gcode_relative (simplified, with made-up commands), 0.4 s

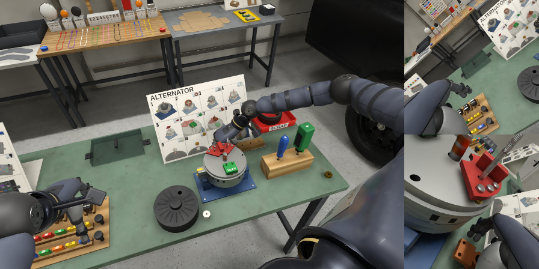R 580 -115 40, 0 0 -100, 35 94 0, 54, tips 15 12 124, 24 81 126, 7 82 126, -10 40 66, -22 39 59. L 460 400 322, 0 0 -100, -94 34 0, 96, tips 15 12 123, 24 -106 124, 6 -106 125, -10 -40 66, -22 -39 59. Base. Camera 101 313 804, 58 -39 -71, -59 -81 -4

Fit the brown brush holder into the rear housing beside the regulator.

T1 G91 G1 X0.1 Y0.0 Z-1.7 A0.0 B0.0 C0.0 S49.1
T1 M100 (thumb) -0.1 3.9 0.0
T1 M100 (index) 0.0 -4.2 0.0
T1 M100 (middle) 0.0 -5.1 0.0
